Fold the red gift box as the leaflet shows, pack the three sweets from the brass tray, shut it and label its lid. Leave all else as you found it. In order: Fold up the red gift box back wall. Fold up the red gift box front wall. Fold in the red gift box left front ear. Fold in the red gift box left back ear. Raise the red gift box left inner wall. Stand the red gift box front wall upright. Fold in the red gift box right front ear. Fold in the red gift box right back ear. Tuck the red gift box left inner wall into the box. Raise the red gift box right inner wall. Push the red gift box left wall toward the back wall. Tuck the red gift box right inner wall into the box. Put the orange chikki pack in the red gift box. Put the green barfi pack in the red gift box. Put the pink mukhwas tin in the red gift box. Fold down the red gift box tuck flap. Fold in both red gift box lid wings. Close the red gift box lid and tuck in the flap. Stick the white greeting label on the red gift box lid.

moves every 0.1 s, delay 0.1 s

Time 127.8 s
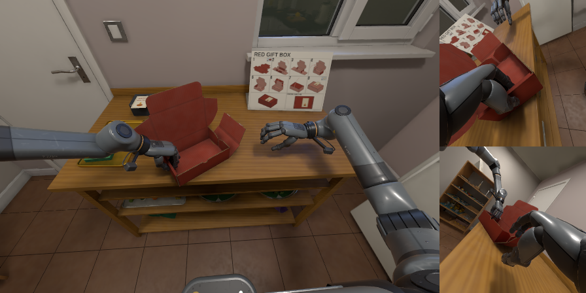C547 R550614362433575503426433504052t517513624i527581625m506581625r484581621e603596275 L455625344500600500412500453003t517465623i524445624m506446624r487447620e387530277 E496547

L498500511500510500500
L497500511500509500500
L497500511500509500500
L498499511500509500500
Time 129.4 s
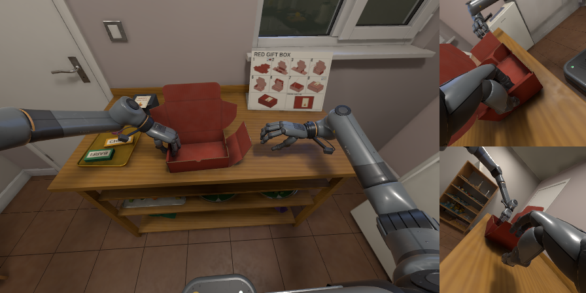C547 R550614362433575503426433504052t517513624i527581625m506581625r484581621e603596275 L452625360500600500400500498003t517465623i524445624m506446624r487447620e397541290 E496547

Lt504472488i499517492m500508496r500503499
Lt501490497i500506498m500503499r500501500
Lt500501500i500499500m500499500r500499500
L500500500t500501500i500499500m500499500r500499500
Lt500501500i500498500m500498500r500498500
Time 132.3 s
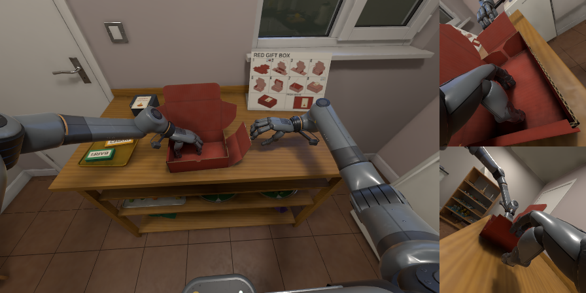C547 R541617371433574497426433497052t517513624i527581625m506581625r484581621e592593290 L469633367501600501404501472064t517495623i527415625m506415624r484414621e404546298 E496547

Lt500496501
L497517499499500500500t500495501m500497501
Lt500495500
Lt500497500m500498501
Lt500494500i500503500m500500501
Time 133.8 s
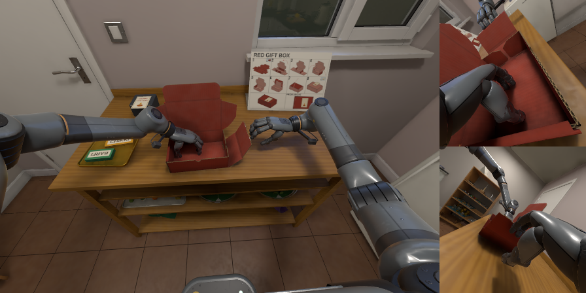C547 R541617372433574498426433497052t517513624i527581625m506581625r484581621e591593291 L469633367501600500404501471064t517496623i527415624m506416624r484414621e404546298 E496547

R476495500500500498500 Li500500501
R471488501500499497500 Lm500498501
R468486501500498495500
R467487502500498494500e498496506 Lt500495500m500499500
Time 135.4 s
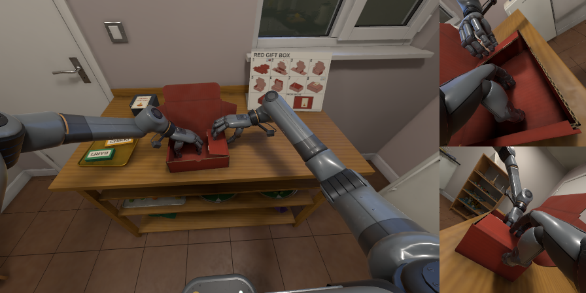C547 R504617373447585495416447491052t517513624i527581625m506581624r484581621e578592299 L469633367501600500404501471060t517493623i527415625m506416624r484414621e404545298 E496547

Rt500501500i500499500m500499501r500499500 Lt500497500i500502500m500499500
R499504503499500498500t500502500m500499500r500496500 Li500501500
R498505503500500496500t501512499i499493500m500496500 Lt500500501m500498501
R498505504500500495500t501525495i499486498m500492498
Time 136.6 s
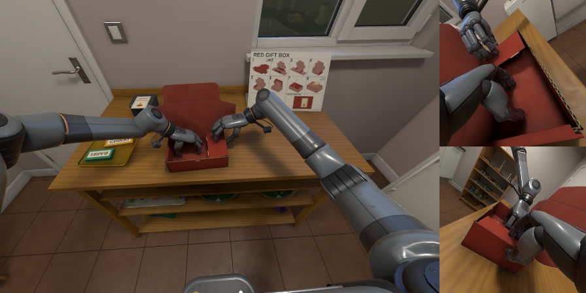C547 R504620374464593497407464491032t517523623i526570624m506574624r485571621e578589301 L469633367500600500404501471059t517492623i527417624m506416624r484414621e404546298 E496547

R496507502500500494500i500501500r500504500
R496508502500499494500m500500501r500502500
R497508502500500494500t500497502i500505502m500501502r500499500
R497508502500500495500i500503501m500502501r500495500
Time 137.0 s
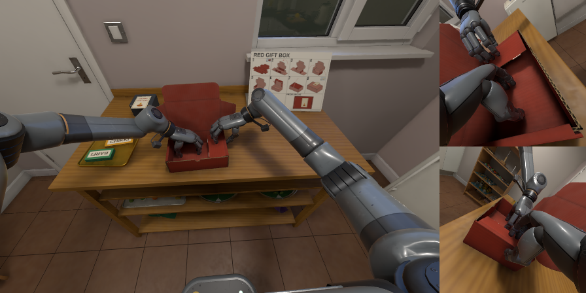C547 R504621374472596497404472490033t517523622i526571623m506574624r485576621e578587302 L469633367500600501404501471059t517491623i527416624m506416624r484414621e404546298 E496547

R498508502500500495500t500504500i500499500m500501500
R498507503500500494500m500499500
R498506503501500494500
R499506502500500494500i500497500m500498500
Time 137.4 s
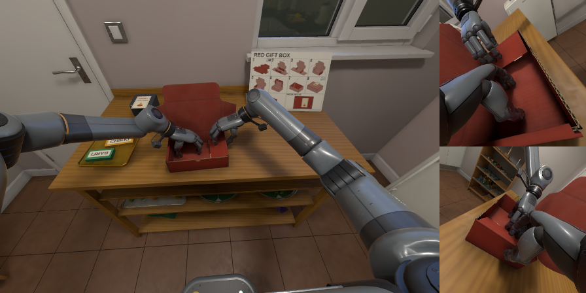C547 R504622374480598498403480490034t517523623i526572624m506575624r485571621e577586303 L469633367500600501404501471059t517491623i527416624m506416624r484414621e404546298 E496547

R499507503500500494500
R499507503500500494500r500499500
R500506502500500495500
R501507503500500495500
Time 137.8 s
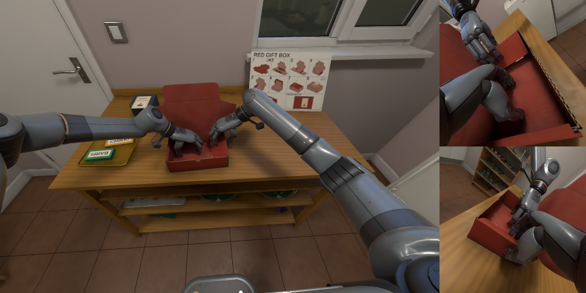C547 R504623374488599499401488490031t517524623i526570624m506574624r485570621e577585304 L469633367500600501404501471059t517491623i527416624m506415624r484414621e404546298 E496547

R501507503500500496500
R501506503500500496500t501502500
R502505503500500496500
R502505503500499496500t500501500
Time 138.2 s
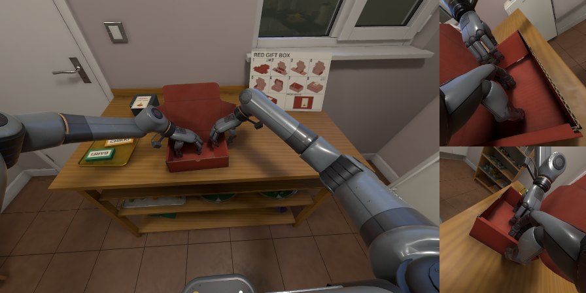C547 R505624374494600500401494490029t517526622i526570624m506574624r485570621e577584305 L469633367500600501404501471059t517491623i527416624m506415624r484414621e404546298 E496547

R501505503500499497500
R501504503500500497500t500502500i500498500m500498500
R502504503500500496500
Re502496502
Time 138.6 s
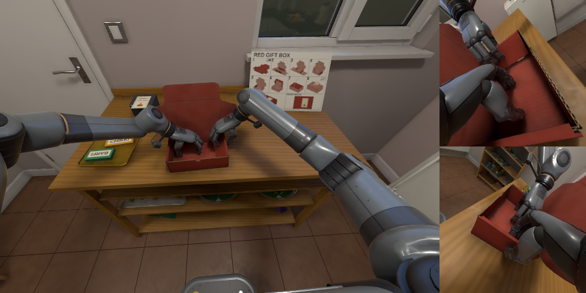C547 R506624374498600500401498490027t517528622i526570624m506573624r485570621e576583305 L469633367500600501404501471059t517491623i527416624m506415624r484414621e404545298 E496547

Ri500497500
hold
R501504503
R501504503499500502500
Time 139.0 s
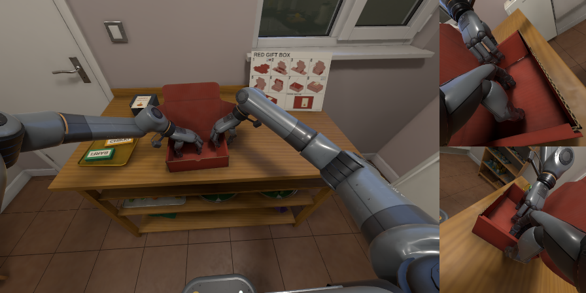C547 R506624374499600500401499489026t517529622i526570624m506572624r485570621e577582306 L469633367500600501404501471059t517491623i527416624m506415624r484414621e404545298 E496547

R502503503499500505500
R502503503499501504500t500502500i500497500m500498500
hold
Ri500496500
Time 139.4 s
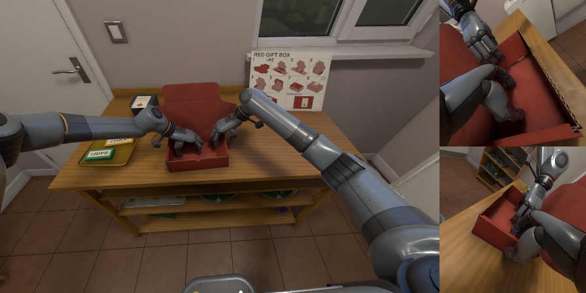C547 R506624374494600500401494490025t517530622i526570624m506571624r485570621e578583305 L469633367500600501404501471059t517491623i527416624m506415624r484414621e404545298 E496547

R499502503 L499502503500500500500
hold
Rt500502500i500496500m500498500 L500503502t500501500
Rt500504499i500496499r500499500 Lm500499500
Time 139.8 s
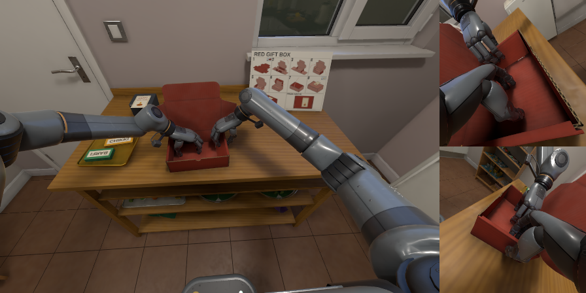C547 R506624373494600499401494490023t517530623i525568625m506570624r485570621e578583304 L470633367500600500404501471059t517491623i527415624m506415624r484414621e404545297 E496547

R501502500t500505499i500495499m500497499
R501503500t501507498i500494498m500497499 L499506499
R502503499500500501500t501508498r500499500 L498513497499501499500
R503503498500499503500t501508498i500494499 L497518495
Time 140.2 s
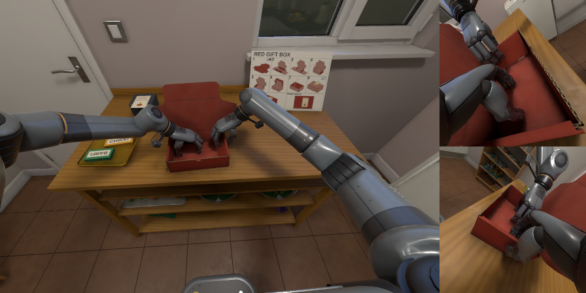C547 R506624373494600499401494490019t517532622i525566624m506568624r485569621e578583304 L469633367501600501404501471060t517492623i527415624m506415624r484414621e404545297 E496547

R503502499499499506500t501508498m500498499r500499500 L497519495
R502502501498500508500i499492498m500497499r500498500
R501502503499500509500t501508498i499491498m500496499
R500501503499500508500t502508497i499490497
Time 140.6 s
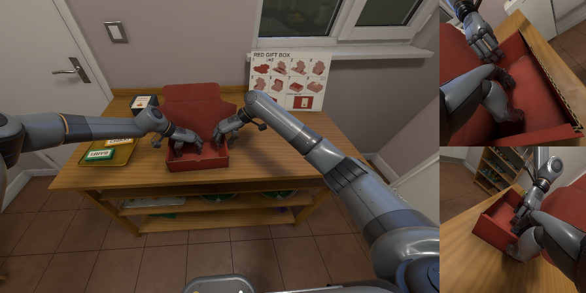C547 R507625373485599499402485490016t517535622i525566625m506567624r486567621e580586302 L469633367501600501404501471060t516492623i527415624m506415624r484414621e404546298 E496547

Rt502510497i499490497r500498500
Rt502511497i499489497m500496499
Rr500498499
Rt502513496i499488497m500495499r500497499
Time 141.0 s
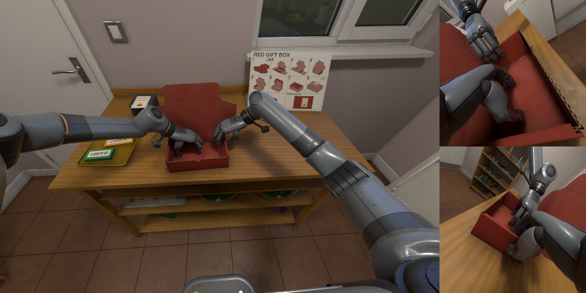C547 R507624373480598498403479490014t517535622i525565625m506566624r486566621e580587302 L469633367501600501404501471060t516492623i527415624m506415624r484414621e404546298 E496547

Rt502515495i499487496
Rt502516495i499487496r500498500
Rt503518494i499487495m500495498
R499501502499500503500t503519493i499486495
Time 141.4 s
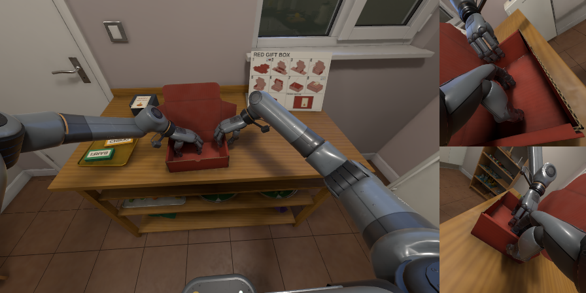C547 R507624373480598498403480490013t517535622i525564625m506565624r486565621e580587302 L469633367501600501404501471060t516492623i527415624m506415624r484414621e404546298 E496547

R500501503499500506500i499485495m500494498r500497499
R500500503499500507500t503520492
R501500503499500508500
R500500503499500508500t503522491i499484494m500493497
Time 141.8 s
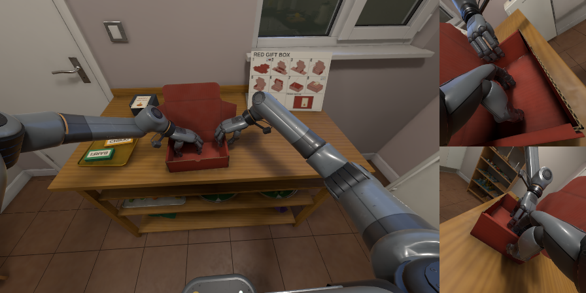C547 R507624373472596497405472490012t517536622i525564625m506565624r486565621e580589300 L469633367501600501404501471060t516492623i527415624m506415624r484414621e404545298 E496547

R500499502499500508500
R500499502499500506500t504523491i499482494r500496499
hold
Rt504523489i499483493m500494497r500496499
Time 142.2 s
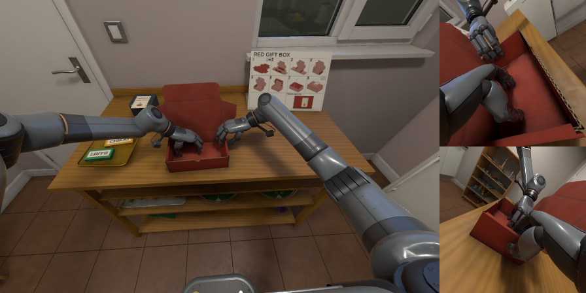C547 R507624373463593496408463490009t517537621i525562625m506563624r486564621e580590299 L469633367501600501404501471060t516492623i527415624m506415624r484414621e404545298 E496547

Rt504524489r500496499
Rt505527488i499482493m500493498
hold
Rt505528487i499483493m500494498r500497499
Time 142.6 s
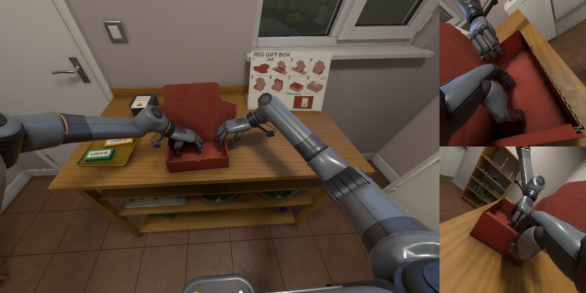C547 R508624373463593496408463490005t517539621i525559624m506560623r486562620e580590299 L469633367501600501404501471060t516492623i527416624m506415624r484414621e404545298 E496547

Rt505529485i499482492 L496511497
R498501502m500494498r500496499 L496500496
Rt505530484i498481491m500493497 L498483496
L500463497
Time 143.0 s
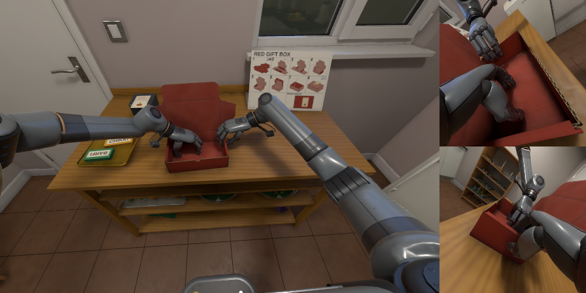C547 R508624372463593496408463490004t517540621i525560624m506561624r486562620e581590298 L469630365501600500404501472061t517492623i527415624m506414624r484414621e403543295 E496547

L504451496501501498500t500501500i500499500
L508452493500502497500t500498500i500502500m500501500r500501500
L514463489500505493500t500492500i499507500m500507500r501507500
L522477485501507488500t500487500i499512500m500512500r501512500
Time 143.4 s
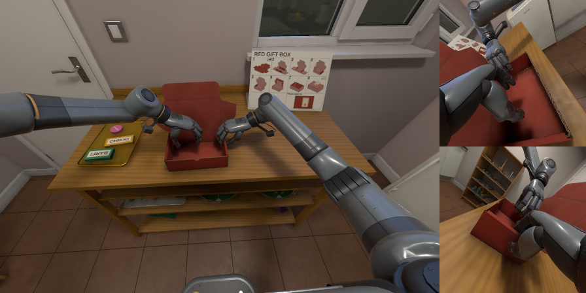C547 R508624373463593496408463490004t517540621i525560624m506561624r486562620e580590299 L472611363507600501403507475056t517490623i527417624m506416624r484416621e399534292 E496547

L527485482502508486500t500488500i499512500m500512500r501512500
L528487481502509486500t500490500i499512500m500512500r501512500
L523490484502507488500t500491500i499511500m500511500r501512500
L517493489501505491500t500491500i500504500m500510500r501507500
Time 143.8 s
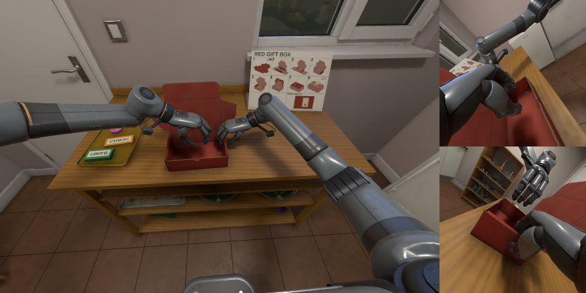C547 R508624373463593496408463490004t517540621i525560624m506561624r486562620e580590298 L484604355526596502404526488027t517476623i525433625m506432624r486432621e396539289 E496547

L510496494500503495500t500493500i500505500m500505500r500505500
Lt500497500m500503500
Rt506528485i498479491r500495498 L501501499t500498500r500502500
Lt501496499i500502499m500502500
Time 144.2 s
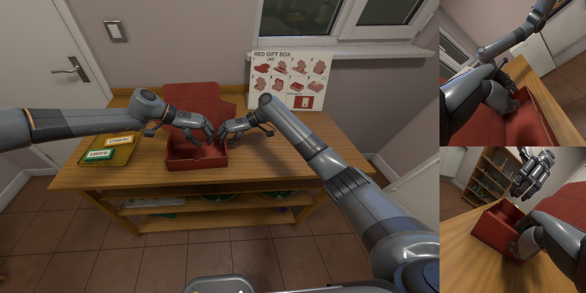C547 R508625373463593496408463490004t517540621i525560624m506561623r486562620e580590298 L487603353531595501405531490016t517470623i525437625m506438624r486437621e396541289 E496547

Lt500501500i500501500m500500501
Lt500498500i500502500m500501500
Lt501492498i500504499m500502499
R500499498 Lt500500501i500499500m500500499
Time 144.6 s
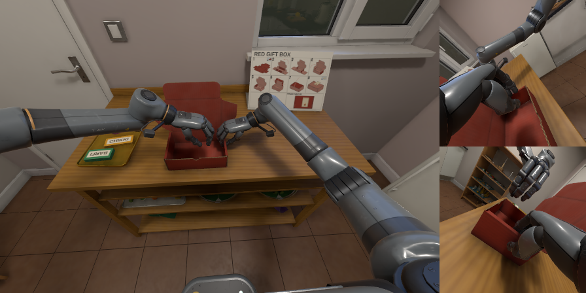C547 R508625373463593496408463490004t518540621i525560624m506561623r486561620e580590298 L487603353531595501405530490010t517466623i525440624m506439624r486438621e396541289 E496547

R500498497 L500501499m500499500
Lt499504501i500498501
hold
hold
L509504501500501500500
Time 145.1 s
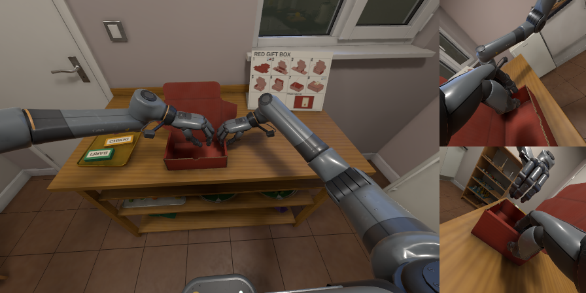C547 R508624372463593496408463490004t518540621i525560624m506561623r486561620e581590298 L487604353531595501405530490013t517468624i525438625m506438624r486438621e395541289 E496547

L520508502500502501500
L530512503500503503500
L534513504501504504500
L526513503
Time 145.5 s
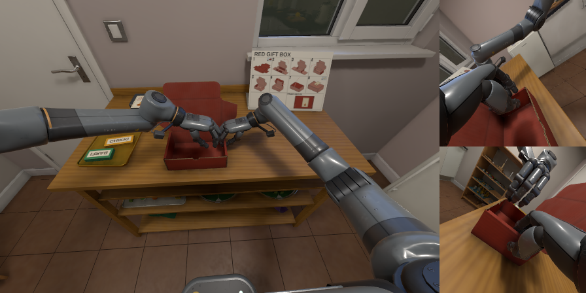C547 R508624372463593496408463490004t518540621i525560624m506561623r486561620e581590298 L497608354528596500404528494013t517468624i525438625m506438624r486438621e404543296 E496547

L514512501500501501500
L504512499
L500511499
L500512499
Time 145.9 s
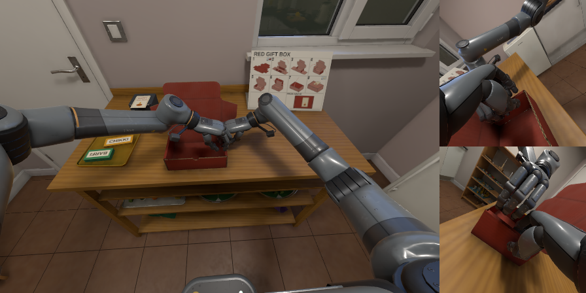C547 R508624372463593496408463490004t518540621i525560624m506561623r486561620e581590298 L502613354526597499404526496013t517468624i525438625m506438624r486438621e407546299 E496547

L501511500
L500506500
Rt505528486i498478490r500497499
L499504500
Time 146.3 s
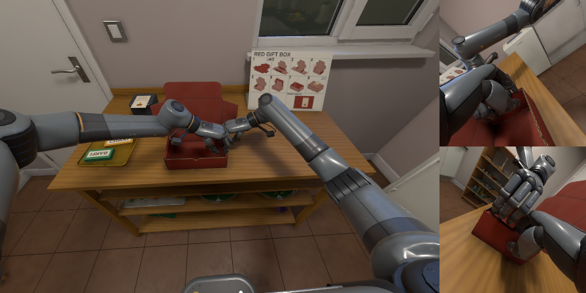C547 R508624372463593496408463490004t518540621i525560624m506561623r486561620e581590298 L503616354527596499404527496013t517468624i525438625m506438624r486438621e407547299 E496547

hold
Rt504525488i498480491m500494498
Rt503518492i499484493m500496499r500498500
Rt502511496i499488495m500498499r500499500
